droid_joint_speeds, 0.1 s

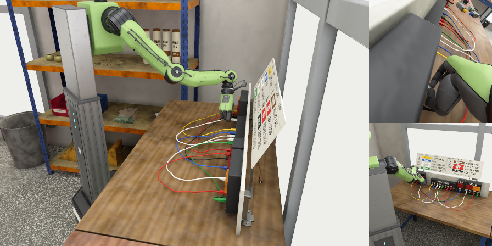R joints 31 31 52 -100 128, 470 -516 36, 19 0 -98, -81 -56 -15, 0, tips 17 39 106, 19 55 108, 7 45 63, -10 43 55. Torso joints 773. Base. Camera -520 -1514 697, 52 73 -44, 82 -58 0

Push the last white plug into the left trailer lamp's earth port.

[0.00, 0.00, 0.00, 0.00, 0.00, 0.99, 0.000, 0.010, -0.010, 0.000, -0.010, -0.011, 0.000, 0.000, 0.000, 0.000, 0.000, 0.000, 0.000, 0.000, 0.000, 0.00]
